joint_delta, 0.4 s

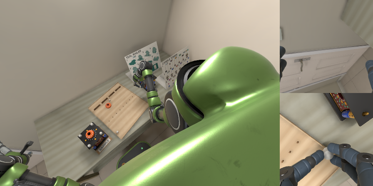R joints 28 14 97 34 -105 105, 512 -399 151, -7 -11 -99, -52 -84 13, 6, tips 0 -11 145, 12 10 146, -12 13 146. L joints 25 0 130 0 -109 -1, 524 427 301, 80 37 -47, -43 -20 -88, 126, tips 0 75 145, 12 -74 147, -12 -74 147. Torso joints 689. Base. Head -40 57. Camera 87 -45 901, 42 -34 -84, -64 -77 0

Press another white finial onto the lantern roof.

R602596401494488475494t500508497i500494498m500494498 B500500500 E501499
